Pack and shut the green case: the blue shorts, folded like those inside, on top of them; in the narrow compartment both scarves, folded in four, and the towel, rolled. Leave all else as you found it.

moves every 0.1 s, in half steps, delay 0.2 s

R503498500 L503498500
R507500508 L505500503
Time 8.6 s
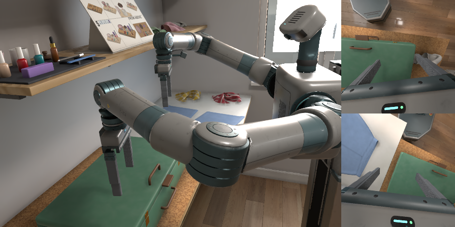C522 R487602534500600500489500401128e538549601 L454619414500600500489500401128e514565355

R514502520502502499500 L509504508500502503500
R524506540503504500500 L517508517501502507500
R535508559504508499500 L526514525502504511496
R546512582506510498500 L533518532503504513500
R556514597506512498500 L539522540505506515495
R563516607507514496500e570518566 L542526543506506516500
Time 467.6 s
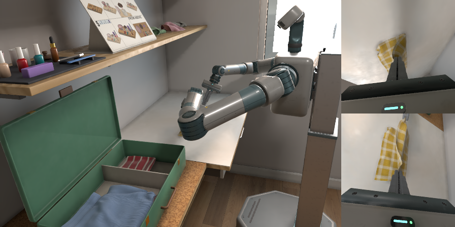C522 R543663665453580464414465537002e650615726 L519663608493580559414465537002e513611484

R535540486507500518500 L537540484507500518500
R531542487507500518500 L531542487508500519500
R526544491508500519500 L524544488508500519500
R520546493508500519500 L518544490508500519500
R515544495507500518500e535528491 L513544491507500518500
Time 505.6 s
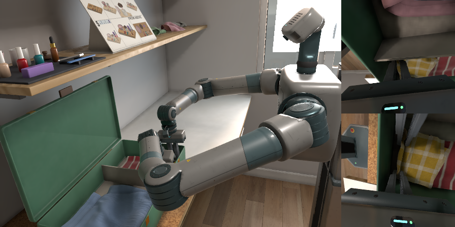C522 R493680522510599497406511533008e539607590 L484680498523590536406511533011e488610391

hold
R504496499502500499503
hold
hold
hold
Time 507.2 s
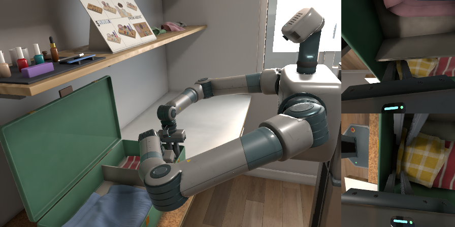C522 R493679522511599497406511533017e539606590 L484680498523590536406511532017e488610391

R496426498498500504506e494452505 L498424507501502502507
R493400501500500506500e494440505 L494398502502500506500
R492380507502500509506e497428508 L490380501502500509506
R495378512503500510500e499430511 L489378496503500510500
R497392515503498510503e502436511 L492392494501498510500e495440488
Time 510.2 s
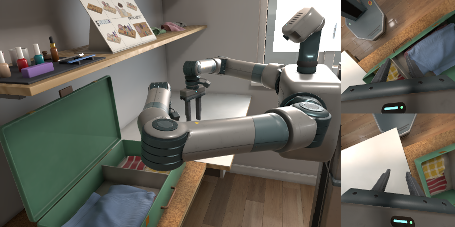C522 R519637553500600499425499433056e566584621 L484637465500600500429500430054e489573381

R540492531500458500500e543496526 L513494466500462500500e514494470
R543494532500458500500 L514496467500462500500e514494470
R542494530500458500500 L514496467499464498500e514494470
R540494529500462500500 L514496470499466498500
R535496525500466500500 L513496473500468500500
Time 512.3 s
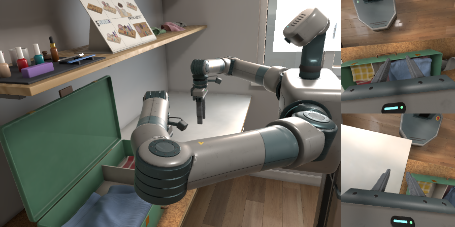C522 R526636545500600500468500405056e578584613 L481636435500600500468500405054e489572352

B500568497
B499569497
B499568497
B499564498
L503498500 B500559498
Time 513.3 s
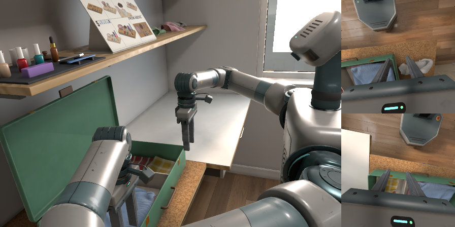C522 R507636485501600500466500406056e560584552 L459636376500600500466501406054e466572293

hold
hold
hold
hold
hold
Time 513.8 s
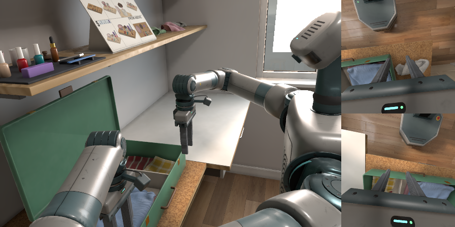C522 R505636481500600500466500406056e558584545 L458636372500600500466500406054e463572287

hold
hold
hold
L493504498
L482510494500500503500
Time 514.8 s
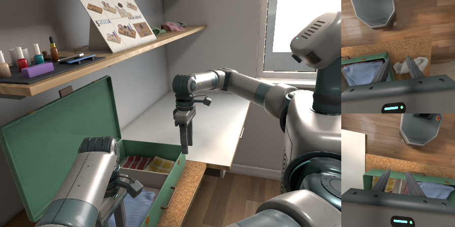C522 R505636481500600500466500406056e557584545 L452639370498600501466500406054e463574286

L416546485503500510500
L422544485503500510500
L430538486
L446530489501500507500
L458522491502500506500
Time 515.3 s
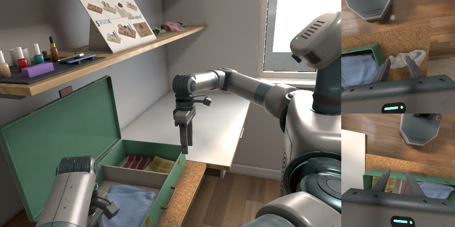C522 R505636481500600500466500406056e557584545 L436648368493600503466500406054e464579284

L475514495e498502504
hold
hold
hold
hold
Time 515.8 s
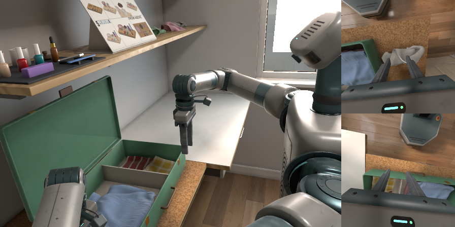C522 R505636481500600500466500406056e557584545 L429652366491600504466500406054e464581283

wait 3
L503496500
hold
hold
L498498501500496500500
L493498504500490500500
L484498506500482500500
L477500507499476498500
L470500508499468498500
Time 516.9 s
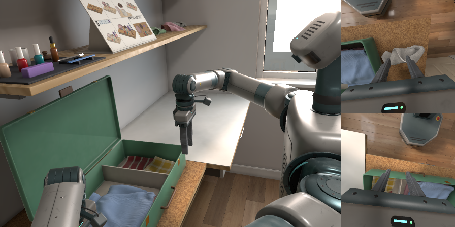C522 R505636480500600500466500406056e557584545 L428652367490599504469500405054e464581284

L465500509500462497500
L464500510500460497500
L464500510500458497500
L462500508499458498500
L465500509500458500500
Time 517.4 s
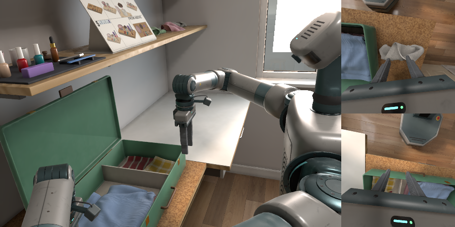C522 R505636481500600500466500406056e557584545 L422652368492600501491500400054e461581289

L465500509500458500500
L467500507502458499500
L468500506500458497500
L469500503500458497500e489500530
L470502505500458497500e489494533
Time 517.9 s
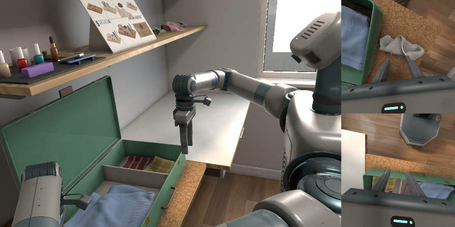C522 R505636481500600500466500406056e557584545 L415653370493600499520500402054e459582295

L471502503502458499500e489498530
L471500503502456499500
L473502502502458499500
L473502502502458499500
L474502501502458499500
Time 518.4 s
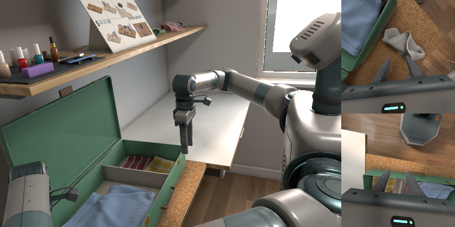C522 R505636481500600500466500406056e557584545 L408653371496600498548500412054e457582300

L474502501502458499500
L476504502502458499500
L477504501503458500500
L477504501503458500500
L477504498503458500500
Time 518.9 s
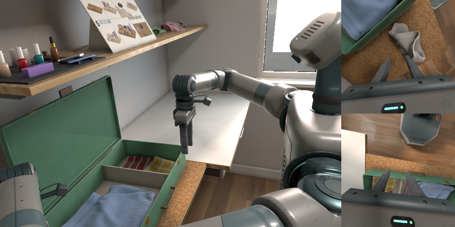C522 R505636481500600500466500406056e557584545 L403654371498600498571500429054e455583304

L477506498502458499500
L479506497502458499500e494500524
L480506498502458499500e494500524
L482504497500460500500
L486504496502464499500
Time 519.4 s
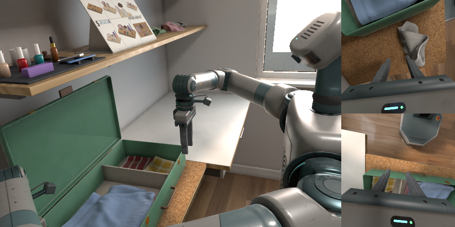C522 R505636481500600500466500406056e557584545 L398656371500600499588500453054e454584307

L489504496502472499500
L492502497501478502500
hold
hold
L502498499500498500500
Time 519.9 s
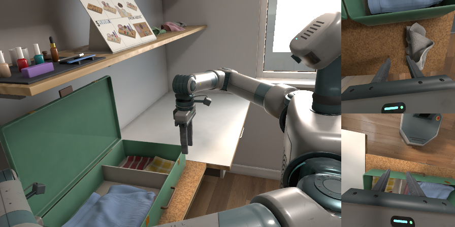C522 R505636481500600500466500406056e557584545 L395657371500600500596500473054e454584309

hold
hold
hold
L515498505
L532498510500502500497
L552498518
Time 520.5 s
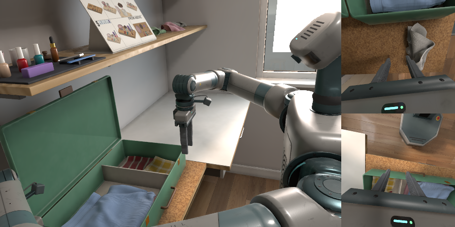C522 R505636481500600500466500406056e557584545 L395657371500600500597500474054e454584309

L569496522500504500497
L584496531
L591498535502504499497
L590498541502506499500
L586502542502506499500e498500504
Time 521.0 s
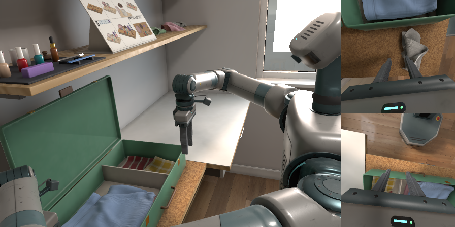C522 R505636481500600500466500406056e557584545 L404657374500600499596500473048e455584306

L579508543e498500510
L570520542502502499497
L559538541502502499500
L548550538
L534554531
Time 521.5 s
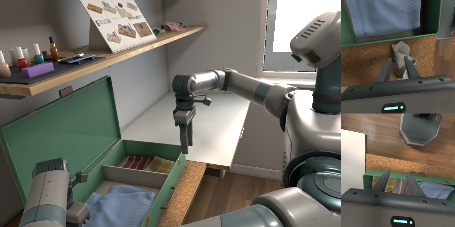C522 R505636481501600500466500406056e557584545 L420658383500600500595500470042e455584305

L525548523
L513530512500500500500
hold
hold
L503500500
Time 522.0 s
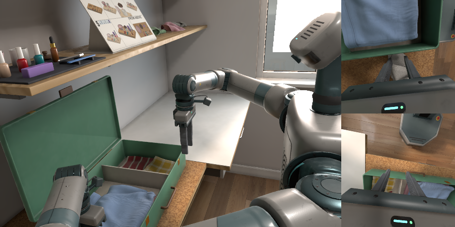C522 R505636481500600500466500406056e557584545 L427667389500600500595500469042e454589308

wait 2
L502500499
L502506499
L502510499
L503512500
L503514500
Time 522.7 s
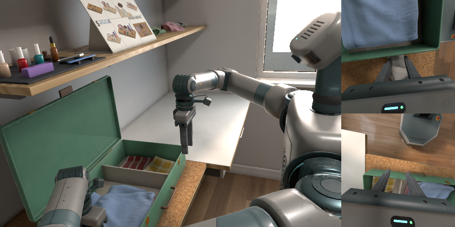C522 R505636481500600500466500406056e557584545 L427669389500600500595500469042e454590309

L503514500
L503514500
L503514500
L504514499
L503514497
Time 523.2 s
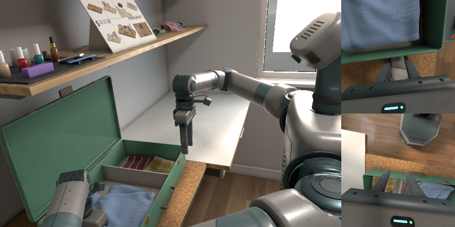C522 R505636481500600500466500406056e557584545 L427672389500600500595500469042e454592309

L502514499
L502514499
L503514500
L503514500
L503514500
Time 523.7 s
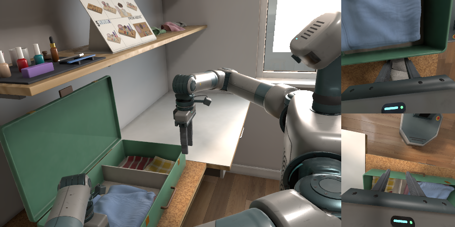C522 R505636481500600500466500406056e557584545 L428675389500600500595500469042e454594309

L503514500
L503514500e498502510
L503514500e498502510
L502512499
L502514499
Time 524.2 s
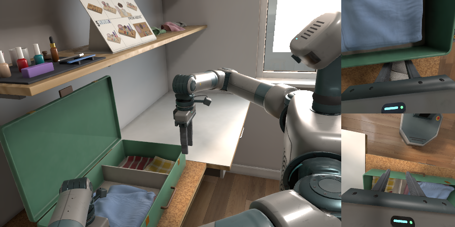C522 R505636481500600500466500406056e557584545 L428678390500600500595500469042e454595310

L502514499
L503514500
L504514499
L503514500
L503514500
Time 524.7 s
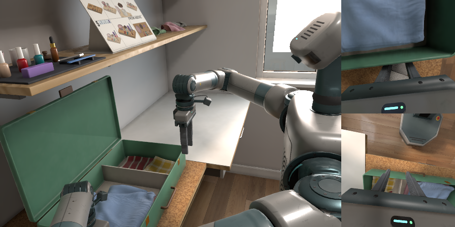C522 R505636481500600500466500406056e557584545 L428681390500600500595500469042e454596310

hold
L502496499
hold
hold
hold
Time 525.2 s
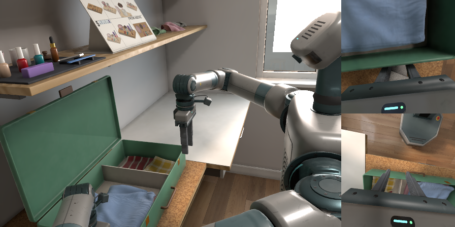C522 R505636481500600500466500406056e557584545 L428682390500600500595500469042e454597310

hold
hold
L502500499
L502502499
hold
L502504499
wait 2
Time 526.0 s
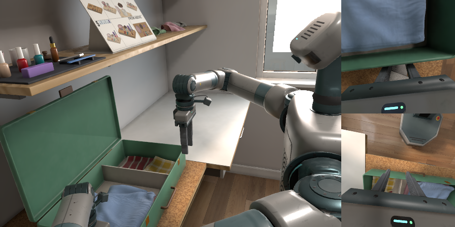C522 R505636481500600500466500406056e557584545 L428682390500600500595500469042e454597310

hold
L502504499
hold
hold
hold
L500504500
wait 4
L502504499500500500494
hold
hold
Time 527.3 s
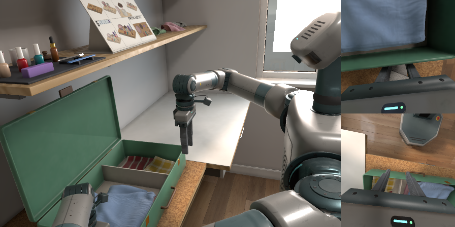C522 R505636481500600500466500406056e557584545 L428682390500600500595500469040e454597310

L503500500
L503500500500500500494
L502502499
L502504499
hold
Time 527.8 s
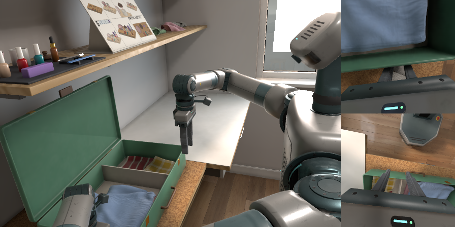C522 R505636481500600500466500406056e557584545 L428683390500600500595500469030e454597311

hold
L502502499
L502504499500500500494
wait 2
L504504499
hold
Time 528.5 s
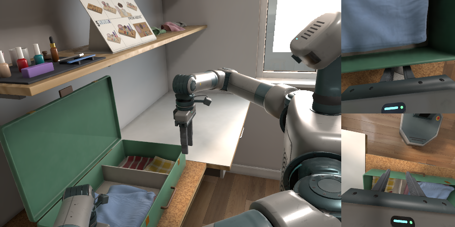C522 R505636481500600500466500406056e557584545 L428684390500600500595500469024e454598311

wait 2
L503504497
L503504497500500500494
hold
L504506499500500497497
hold
L504504499500500497495
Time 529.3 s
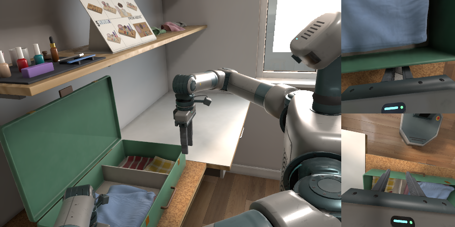C522 R505636481500600500466500406056e557584545 L428684390499600500595501469017e454598311

hold
hold
hold
L506506498500500500495
hold
L504504499
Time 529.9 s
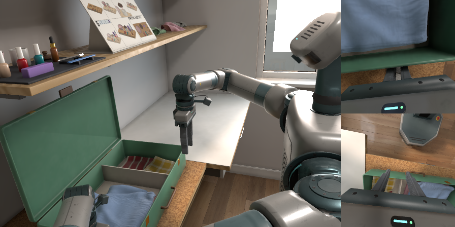C522 R505636481500600500466500406056e557584545 L428684390500600500595500469009e454598311

hold
L504504499500500497497
L504506499500500497497
hold
L504504499
L504504499500500500497
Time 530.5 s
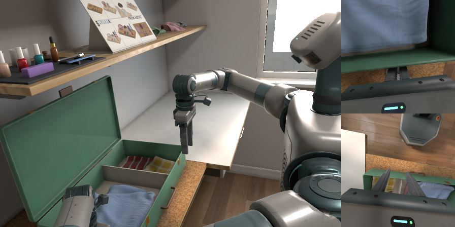C522 R505636481500600500466500406056e557584545 L428684390499600500595501470008e454598311

hold
L504504499500500500497
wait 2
L505496496500502497500
L503488492
L502472487
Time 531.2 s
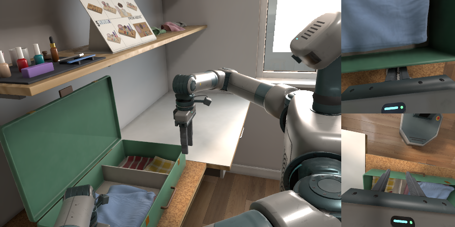C522 R505636481500600500466500406056e557584545 L428684390499600500595501470007e454598311

L501456483
L499440480
L499432477
L498428473499504498500
L497428469496506498500
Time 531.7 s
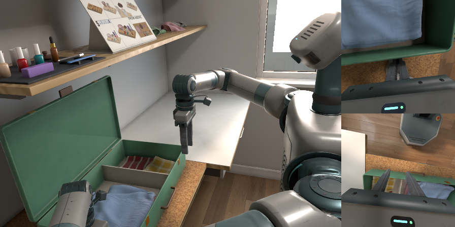C522 R505636481500600500466500406056e557584545 L428677387500600500595500469007e454595308

L497428466494508500500
L497430463493510501500e503458482
L497430460494512502500e506458479
L498430457494512502500e507456478
L499436459494512502500
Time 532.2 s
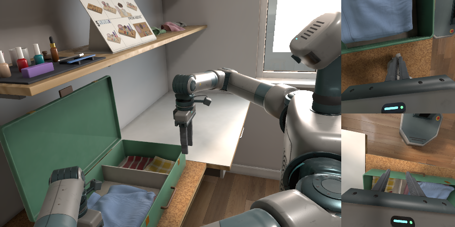C522 R505636481500600500466500406056e557584545 L427663381500600498594499465007e455588303

L497442463494510502500
L500454469496508501500
L499466477
L500478484497504500500
L501488492
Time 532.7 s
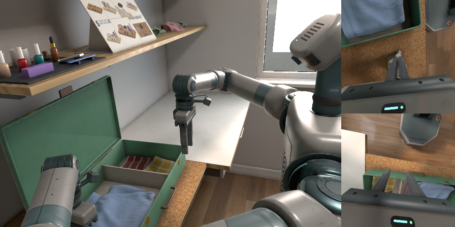C522 R505636481500600500466500406056e557584545 L426652374498600495591500459007e457581298

hold
hold
hold
hold
hold
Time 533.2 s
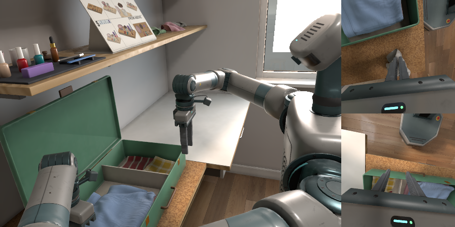C522 R505636481500600500466500406056e557584545 L426650373498600494591499458007e458579297

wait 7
R500498497498504501500 L503492497501502502500
R496498493497508503500 L503484495503502503500
R492496488493514504500 L503472492502504506500
R490496482490520506500 L505462490504504507500
R487496479487524509500 L505452490506506510500
R485496476482528510500 L507444489508506512500
R482494473481530511500 L508438488508506512500
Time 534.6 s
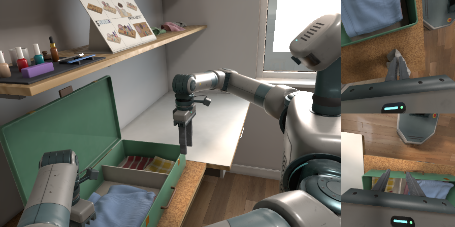C522 R504635479499600497460497408056e558585546 L426647372496600495590502457007e459578295

R481492472481532511500 L511438488508506512500
R479492473481534511500 L511436488508506512500
R479494473482534510500 L511436491509506513500e516476470
R479494473482534510500 L512436492509506513500e516474473
R480492470482532510500 L512434492509506513500e518472472
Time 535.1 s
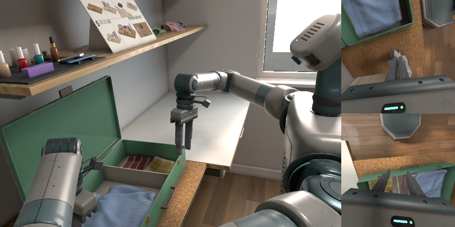C522 R500635474490599486443483420056e561587547 L427636370488599500588511454007e462574288

R480492470481532511500 L513434494509506513500
R480492470481532511500 L513434497509506513500
R480492470479532510500 L514432498506506513500
R478490469477530507500 L517432498503506513500
R478490469474530504500 L519430497502508514500
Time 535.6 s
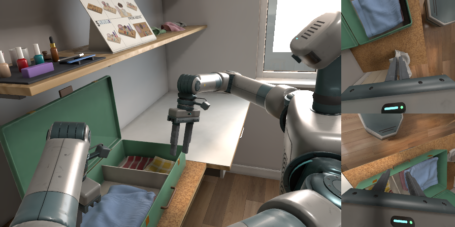C522 R496634469479595477428470437056e563588548 L429624368479598507585522451007e466569282

R480490467474528504500 L520430499502508514500
R481490466474528504500 L520428499502508514500
R480488464474528504500 L521428497502508514500
R480488464473528502500e503512500 L521428497502508514500
R477488464473530502500 L521428497503508516500e515470490
